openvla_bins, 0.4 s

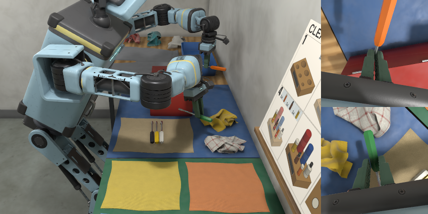R 159 25 1306, 18 92 35, -61 38 -69, 18. L 232 -210 1603, 0 88 48, -45 43 -78, 5. Base. Camera 769, 0 -87 -48

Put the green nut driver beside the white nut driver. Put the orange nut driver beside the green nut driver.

94 129 129 128 175 152 0 114 131 112 127 172 152 0 128 128 128
